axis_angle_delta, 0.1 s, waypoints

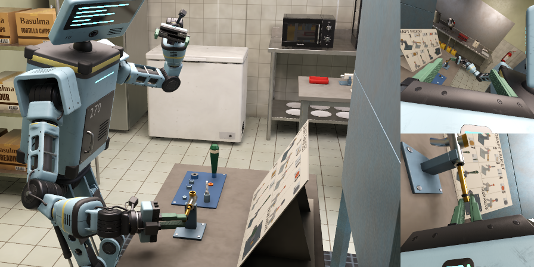R 547 -480 90, 88 46 -11, 12 0 99, 13. L 337 168 506, 21 -97 -12, -94 -23 25, 110. Base. Camera 875 -1691 823, -21 92 -35, 98 22 1

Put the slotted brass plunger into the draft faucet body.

right position: 0.2 1.1 0.0; rotation: 0.06 0.66 0.75 0.2; gripper: 0.0
left position: 0.1 0.1 0.0; rotation: 0.00 0.97 0.25 0.3
base: 0.0 0.0 0.0
